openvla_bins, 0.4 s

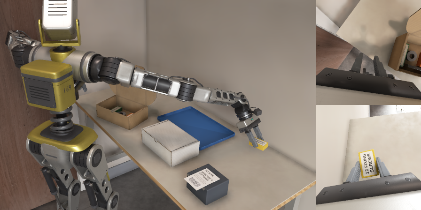R 449 167 1411, 43 90 -2, -70 32 -64, 44. L -425 -93 1775, 18 67 72, 85 26 -46, 31. Base. Camera 865, 1 -89 -46

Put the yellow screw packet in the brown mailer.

121 95 114 128 107 117 95 128 128 128 128 128 128 73 128 128 128
